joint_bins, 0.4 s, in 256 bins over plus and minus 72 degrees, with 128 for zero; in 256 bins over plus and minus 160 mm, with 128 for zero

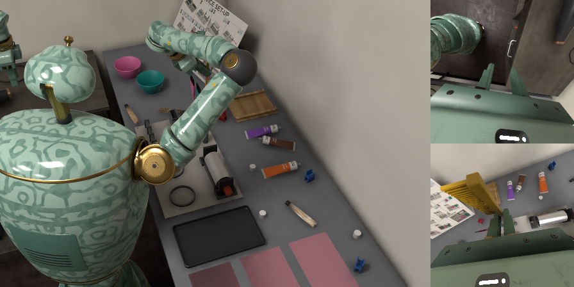R joints 153 38 -121 116 -130 124 -97, 481 -281 307, 37 -54 -76, -88 -47 -10, 7. L joints 140 70 -101 118 -117 136 118, 382 333 263, 0 0 -100, 87 48 0, 36. Torso joints 272. Base. Camera -681 -527 1160, 70 13 -70, 19 -98 0

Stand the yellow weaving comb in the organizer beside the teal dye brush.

108 127 124 142 118 121 149 0 128 128 128 128 128 128 128 82 128 128 128 128
